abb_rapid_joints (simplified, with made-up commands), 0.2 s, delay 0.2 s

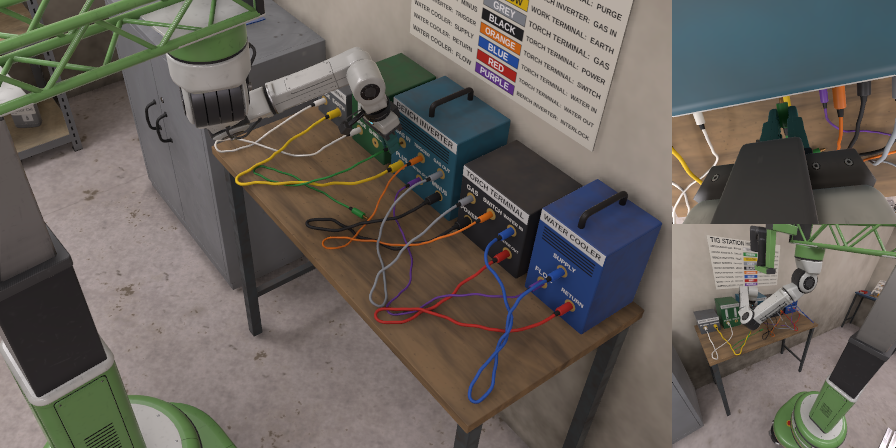R joints -67 48 80 105 -42 -88 -21, 820 52 953, 34 -3 -94, -10 -100 0, 14. Torso joints 542. Base. Camera -205 -1037 2085, 45 58 -68, 78 -63 -2
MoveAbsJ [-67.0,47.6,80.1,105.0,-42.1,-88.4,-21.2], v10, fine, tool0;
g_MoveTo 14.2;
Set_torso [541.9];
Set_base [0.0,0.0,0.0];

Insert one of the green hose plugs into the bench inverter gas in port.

MoveAbsJ [-64.1,48.1,78.1,101.8,-42.1,-87.4,-21.1], v80, fine, tool0;
g_MoveTo 0.4;
